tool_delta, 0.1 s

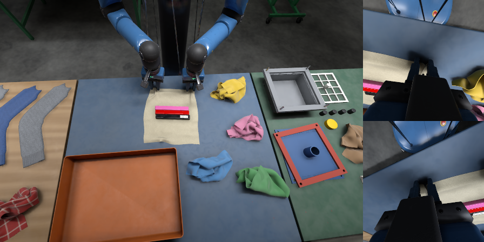R -93 691 473, 0 100 -1, 99 0 -12, 22. L 85 691 472, 0 100 0, 100 0 7, 23. Base. Camera 704, 5 92 39, 100 -6 0

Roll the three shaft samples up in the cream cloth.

R500503501500501500497 L500498501500501500496
